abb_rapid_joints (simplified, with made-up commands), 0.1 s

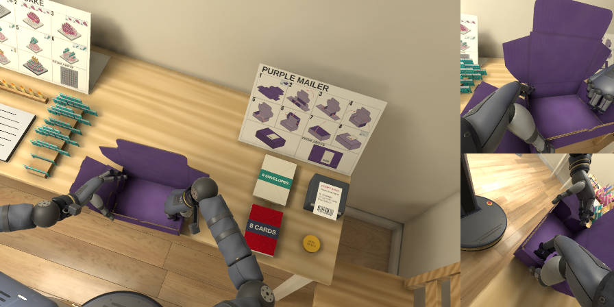R joints 43 32 -59 89 73 -77 -58, 474 -117 39, 3 -20 -98, -20 96 -20, 4, tips 16 36 123, 24 56 123, 6 54 122, -10 42 62, -21 39 55. L joints 20 50 -63 115 -12 -33 115, 461 89 68, 21 -67 -71, -98 -16 -14, 96, tips 13 20 119, 21 -111 122, 4 -113 122, -13 -115 117, -28 -109 99. Torso joints 784. Base. Camera 130 -278 1265, 44 6 -89, 31 -95 9
T_ROB_R: MoveAbsJ [42.9,31.9,-58.6,88.6,73.3,-77.2,-58.5], v10, fine, tool0;
T_ROB_R: g_MoveTo 3.9;
T_ROB_R: Set_thumb [16.3,36.0,123.0];
T_ROB_R: Set_index [23.7,55.7,123.1];
T_ROB_R: Set_middle [5.6,54.0,122.4];
T_ROB_R: Set_ring [-10.2,42.1,61.9];
T_ROB_R: Set_little [-20.6,39.1,55.2];
T_ROB_L: MoveAbsJ [19.7,50.4,-63.3,115.5,-12.4,-32.6,114.6], v10, fine, tool0;
T_ROB_L: g_MoveTo 96.0;
T_ROB_L: Set_thumb [13.2,20.3,119.0];
T_ROB_L: Set_index [21.0,-111.1,122.0];
T_ROB_L: Set_middle [4.0,-112.9,121.9];
T_ROB_L: Set_ring [-13.2,-114.5,117.4];
T_ROB_L: Set_little [-27.9,-109.4,98.8];
Set_torso [784.1];
Set_base [0.0,0.0,0.0];

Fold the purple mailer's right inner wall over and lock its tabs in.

T_ROB_R: MoveAbsJ [40.8,33.2,-55.2,86.9,79.5,-75.1,-63.7], v150, fine, tool0;
T_ROB_R: g_MoveTo 0.0;
T_ROB_R: Set_thumb [20.1,72.6,102.9];
T_ROB_R: Set_index [21.0,43.7,117.3];
T_ROB_R: Set_middle [5.1,43.4,116.3];
T_ROB_R: Set_ring [-10.2,41.8,59.3];
T_ROB_R: Set_little [-20.3,39.1,54.3];
T_ROB_L: MoveAbsJ [19.7,50.3,-63.4,115.3,-12.5,-32.0,114.5], v20, fine, tool0;
T_ROB_L: Set_thumb [13.7,17.5,120.0];
T_ROB_L: Set_index [21.7,-115.2,118.9];
T_ROB_L: Set_middle [-2.0,-110.4,122.5];
T_ROB_L: Set_ring [-3.4,-106.5,119.4];
T_ROB_L: Set_little [-28.1,-111.0,98.2];
